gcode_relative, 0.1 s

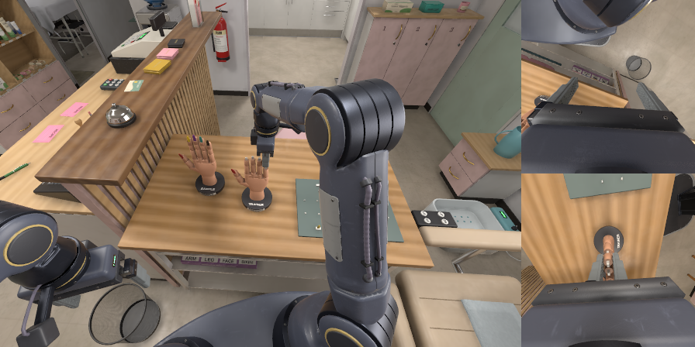R 520 -174 222, 0 0 -100, -93 36 0, 16. L 221 214 292, 0 0 -100, 0 100 0, 110. Camera 46 -21 738, 63 -18 -76, -27 -96 0

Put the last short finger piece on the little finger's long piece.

T1 G91 G1 X-0.1 Y0.1 Z-5.6 A0.0 B0.0 C0.0 S0.0
